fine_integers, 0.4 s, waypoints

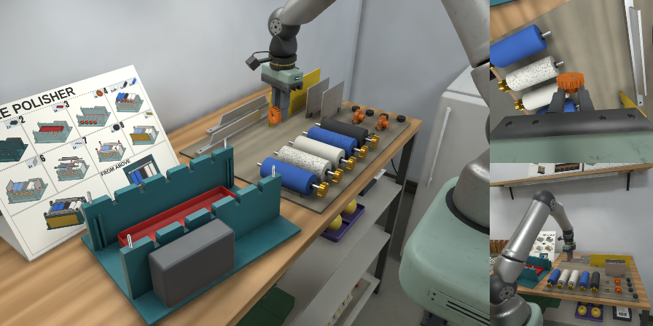R 575 -119 964, 0 0 -100, 96 -29 0, 21. Base. Camera 35 725 1408, 53 -67 -52, -79 -61 0
57471,-11852,96433,-25269,-18651,-39,2054,0,0,0

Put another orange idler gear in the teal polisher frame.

60860,-2393,96194,-20417,-23871,-24,42,1,-2,0
